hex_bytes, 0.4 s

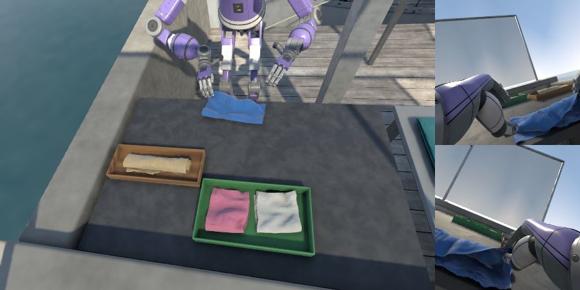R -111 787 768, 16 71 -68, -14 -67 -73, 0, tips 15 46 121, 22 56 124, 4 56 124, -13 53 122. L 153 751 786, -56 63 -54, 12 70 70, 45, tips 15 -17 124, 21 -77 125, 4 -77 125, -13 -77 122. Base. Camera 1647, -9 85 52, 99 11 0

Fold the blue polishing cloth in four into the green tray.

7F971580C7887E07E8FFF7FC7F981080080080080080080080080080080080080080080080089A800800800800800800800800800800800800800800800
